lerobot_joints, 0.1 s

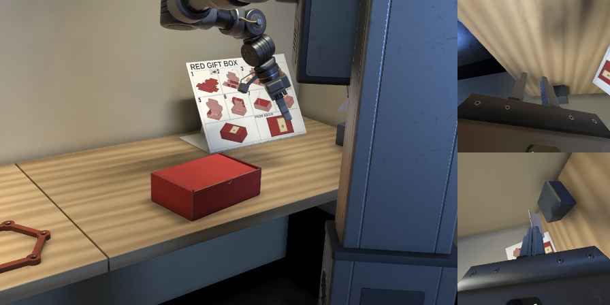R joints 65 14 -104 85 5 -78 1, 679 -70 204, 90 -12 -43, -44 -14 -88, 0. L joints 72 33 -89 82 -56 1 55, 579 156 163, 8 -44 -89, 99 16 1, 28. Torso joints 847. Base. Camera -976 244 590, 94 5 -33, 6 -100 4
{"right_j1.pos": 65.0, "right_j2.pos": 13.9, "right_j3.pos": -104.1, "right_j4.pos": 85.1, "right_j5.pos": 5.2, "right_j6.pos": -78.1, "right_j7.pos": 0.5, "right_grip.pos": 0, "left_j1.pos": 72.2, "left_j2.pos": 32.5, "left_j3.pos": -89.4, "left_j4.pos": 82.4, "left_j5.pos": -56.3, "left_j6.pos": 0.8, "left_j7.pos": 54.7, "left_grip.pos": 25, "t1.pos": 847.2, "forward.pos": 0.0, "left.pos": 0.0, "turn_left.pos": 0.0}

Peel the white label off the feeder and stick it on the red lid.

{"right_j1.pos": 65.0, "right_j2.pos": 13.6, "right_j3.pos": -104.3, "right_j4.pos": 85.0, "right_j5.pos": 5.4, "right_j6.pos": -78.3, "right_j7.pos": 0.6, "right_grip.pos": 0, "left_j1.pos": 72.2, "left_j2.pos": 32.6, "left_j3.pos": -89.4, "left_j4.pos": 82.5, "left_j5.pos": -56.2, "left_j6.pos": 0.8, "left_j7.pos": 54.6, "left_grip.pos": 25, "t1.pos": 847.1, "forward.pos": 0.0, "left.pos": 0.0, "turn_left.pos": 0.0}
